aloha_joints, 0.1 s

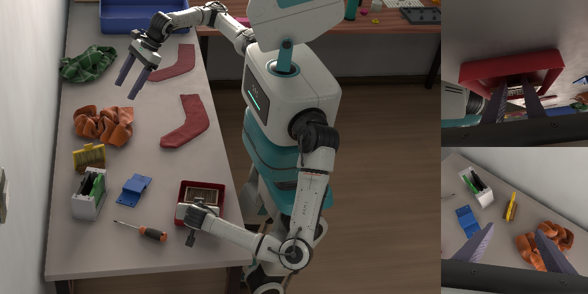R joints 60 82 -46 122 -98 73 22, 482 -337 276, 53 16 -84, 30 -95 0, 83. L joints 22 39 -45 104 -90 74 106, 311 43 33, -28 -71 -65, 93 -36 0, 29. Torso joints 391. Base. Camera 732 1296 1403, -27 -72 -64, -95 30 7
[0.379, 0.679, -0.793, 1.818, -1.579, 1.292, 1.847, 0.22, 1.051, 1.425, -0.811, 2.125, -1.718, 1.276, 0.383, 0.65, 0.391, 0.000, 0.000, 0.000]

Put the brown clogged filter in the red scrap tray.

[0.384, 0.673, -0.803, 1.801, -1.590, 1.296, 1.837, 0.00, 1.051, 1.425, -0.811, 2.125, -1.718, 1.276, 0.382, 0.65, 0.391, 0.000, 0.000, 0.000]
